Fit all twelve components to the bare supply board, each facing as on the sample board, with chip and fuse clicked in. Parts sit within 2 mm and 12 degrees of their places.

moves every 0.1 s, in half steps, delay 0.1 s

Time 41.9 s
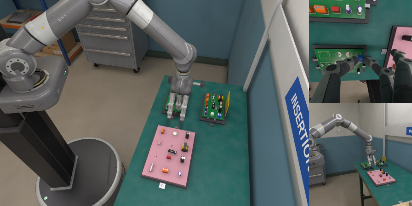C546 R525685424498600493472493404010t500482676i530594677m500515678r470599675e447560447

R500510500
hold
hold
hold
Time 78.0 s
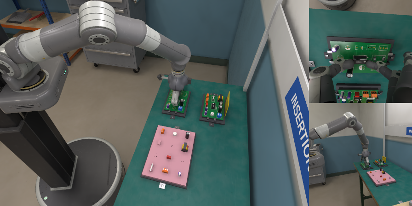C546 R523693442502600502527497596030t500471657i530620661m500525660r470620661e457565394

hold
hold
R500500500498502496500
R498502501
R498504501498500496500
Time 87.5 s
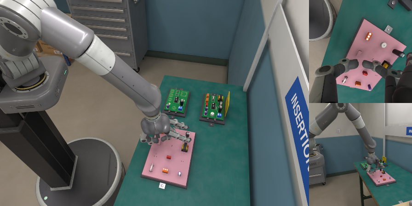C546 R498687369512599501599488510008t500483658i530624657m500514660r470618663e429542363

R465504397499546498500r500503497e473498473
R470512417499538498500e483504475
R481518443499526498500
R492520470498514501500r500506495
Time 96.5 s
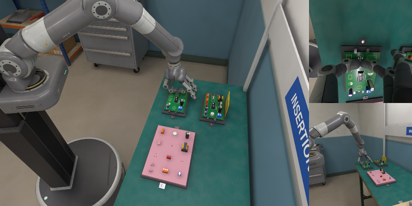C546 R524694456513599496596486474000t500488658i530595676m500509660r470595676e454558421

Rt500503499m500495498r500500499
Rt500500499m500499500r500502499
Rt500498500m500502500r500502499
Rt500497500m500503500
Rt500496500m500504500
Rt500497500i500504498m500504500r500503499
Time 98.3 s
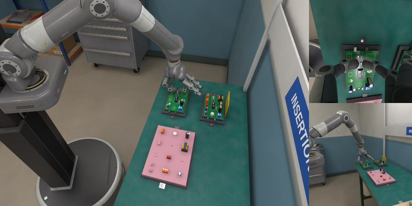C546 R524692456513599496596486474007t500484657i530622660m500514660r470624657e453556421

R501498497500504500500t500491500m500508500
R498492492500508500500i500504496
R497482479501522502500m500507500
R496474464501538502500
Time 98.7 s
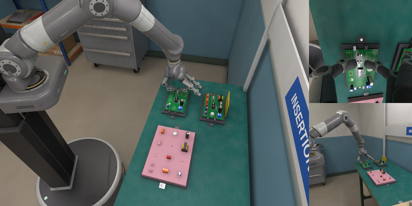C546 R524690455513599496594487469020t500477658i530622660m500521660r470624657e453555421

R495474449501552502500i500503497
R493480439501564502500
R493488435501570502500
R492496433501572502500
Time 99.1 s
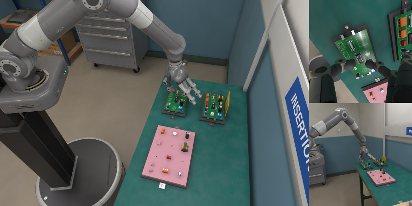C546 R523685443509599492572488432024t500475657i530621660m500523660r470624657e450550419

R492498433501572502500i500503497e498496483
R492500433503572501500
R492500433503572501500
R492500433503570501500i500503497
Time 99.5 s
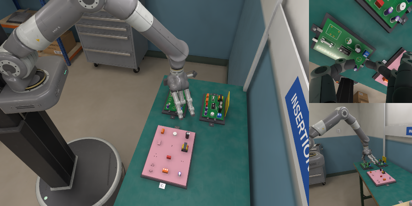C546 R521685427503600491524490403025t500475657i530620661m500523660r470624657e449549416

R490500434503570501500
R490500434503572501500i500503497
R492500433500572500500i500503497
R492500433500570500500i500503497
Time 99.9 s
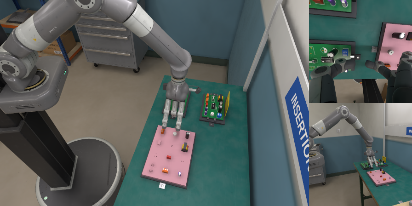C546 R519685412497600493468492406025t500475657i530618662m500523660r470624657e449548413

R490500434502570499500i500503497e501500475
R492500433502572499500i500503497e500500473
R493502435501570497500
R493506439501566497500i500505496
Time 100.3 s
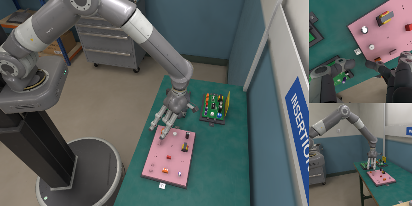C546 R517685397495600496422494437025t500475657i530616665m500523660r470624657e449548408

R493512450502556499500i500506495
R494520461500544500500
R497526475500526500500i500505496
R499524489499512498500i500505496
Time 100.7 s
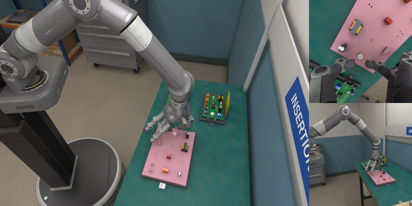C546 R516689387495600499404495472025t500475657i530619662m500523660r470624657e450550405

R498518496i500505496
R500510500i500503497
hold
hold
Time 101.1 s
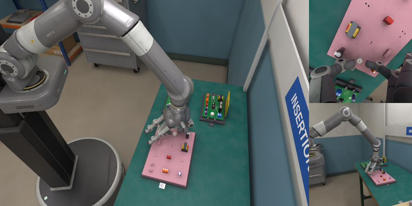C546 R516692386495600499403495475025t500475657i530623658m500523660r470624657e452553404

hold
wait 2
R500504500
R500508500
R500510500
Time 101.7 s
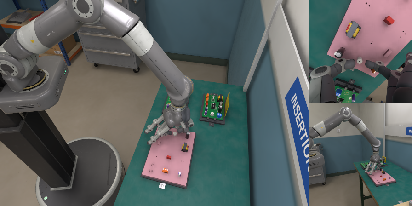C546 R516693386495600499403495475025t500475657i530624657m500523660r470624657e452553404

R500512500
R500512500
R500508500
R500504500
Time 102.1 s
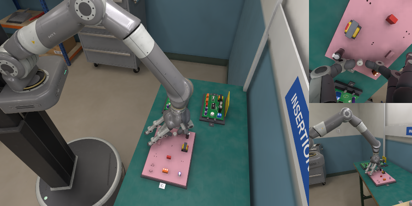C546 R516695386495600499403495475025t500475657i530624657m500523660r470624657e453555404

hold
hold
Rt500504501m500496500
Rt500505501m500495500
Rt500505500m500495500
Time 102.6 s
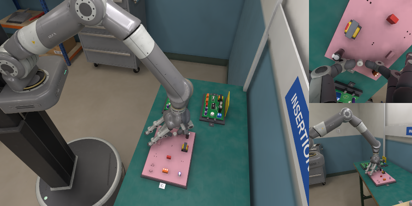C546 R516695386496600499403495475021t500476658i530624657m500521660r470624657e453555404

Rt500504500m500495500
Rt500503500m500495500
Rt500498500m500499500
Rt500500499i500499501m500497498r500499502
Rt500503498i500493506m500493496r500494505
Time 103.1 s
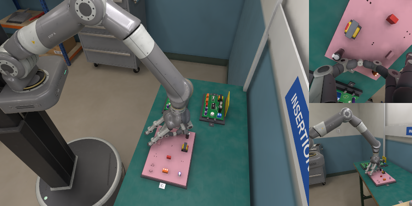C546 R516695386496600499403495475014t500479658i530624657m500517661r470624657e453555404

R500500500t500505497m500491495r500493506
R500496500i500492506m500493496r500490508
R500490500t500506497i500492506m500492496r500493505
R500484500i500492506m500492497r500496503
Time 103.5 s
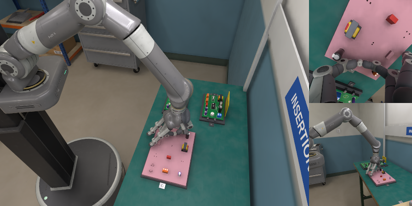C546 R516695386496600499403495475011t500480657i530616664m500514659r470612667e453555404

R500482500i500492505r500498501
R500486500i500492505
R500490500i500492505
Ri500492505r500503498
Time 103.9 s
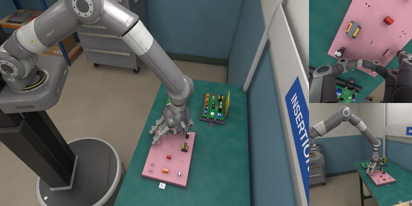C546 R516692386496600499403495475011t500480657i530607670m500514659r470604673e452552405

Ri500492504
hold
hold
R499496503500498500500i500496501
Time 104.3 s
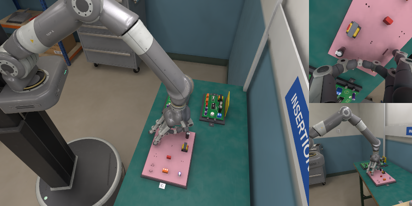C546 R516691386496600499403495475011t500480657i530598675m500514659r470605672e451552405

R499492507500492500500
R500482518500480500500e492486497
R501476530500468500500
R503474543500454500500
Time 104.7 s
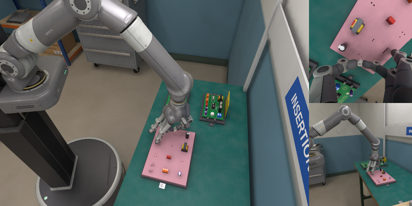C546 R516688389496600498407496464011t500480657i530594676m500514659r470605672e450550405

R504480554501442502500
R503488556501438502500
R504496558500438500500
R504498558500436500500
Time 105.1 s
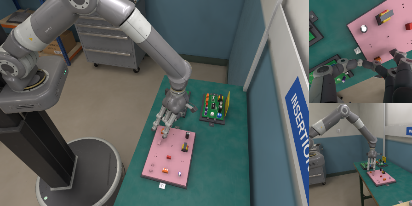C546 R516685401496600497431495427011t500480657i530594676m500514659r470605672e448547407

R502500559500436500500
R502500559500438500500e498498505
R502500559500438500500
R503502556502438499500
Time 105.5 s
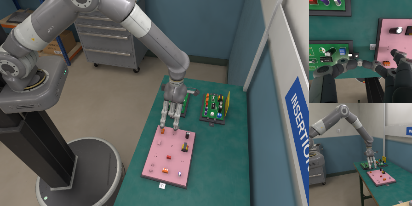C546 R517685414498600495475495403011t500480657i530594676m500514659r470605672e448546410

R503508556502440499500
R503518547500450500500
R501526535500462500500
R502530521500476500500
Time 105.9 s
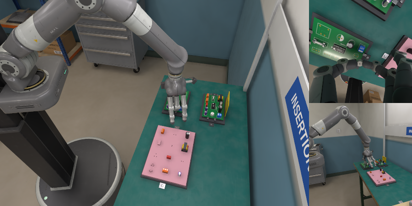C546 R518688426501600495517495402011t500480657i530594676m500514659r470605672e449548412

R500528509500490500500
R502518504
R500510500502500499500
hold
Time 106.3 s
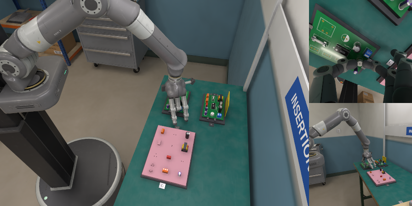C546 R518693428501600495525495403011t500480657i530594676m500514659r470605672e451552414

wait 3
R500500500
hold
hold
R500500500502500504500
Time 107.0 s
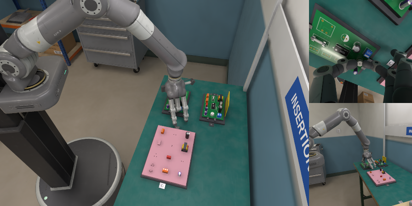C546 R518693428501600496525496403011t500480657i530594676m500514659r470605672e451552413

R500502500504500505500
R500504500504500505500
R499506498
R499506498500500500500
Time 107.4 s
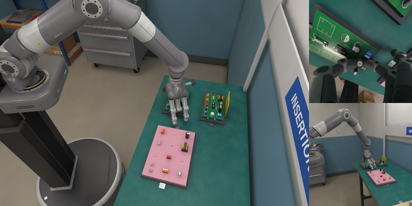C546 R518694428498600498525499403011t500480657i530594676m500514659r470605672e452553411

R500506500
R500506500
R500506500
hold
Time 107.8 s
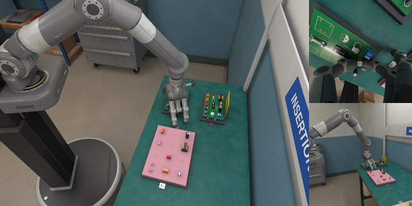C546 R518695428498600498525498403011t500480657i530594676m500514659r470605672e453554411

hold
Rt500504498m500494497r500502499
Rt500501499m500498499r500501500
Rt500499500m500501500
Rt500498500m500502500
Rt500497500m500503500
Rt500496500m500504500
Rt500496500i500504498m500506500r500503498
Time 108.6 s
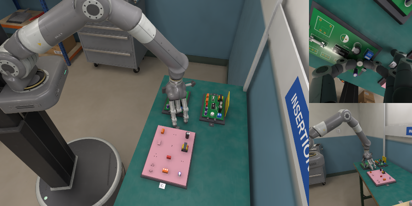C546 R518695428499600498525498403016t500478657i530594676m500517659r470605672e453555411

Rt500499500
Rm500505501
Rm500504501
hold
Rm500503501
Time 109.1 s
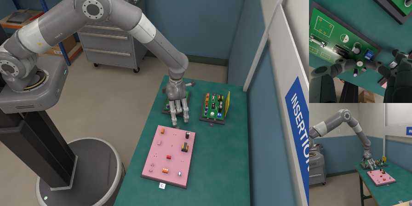C546 R518695428499600498525498403023t500476657i530598674m500522659r470605672e453554411

hold
R499494498
R499482498m500501502
R500464500i500509496m500499501r500508495
R500450500i500517491m500498500r500507495
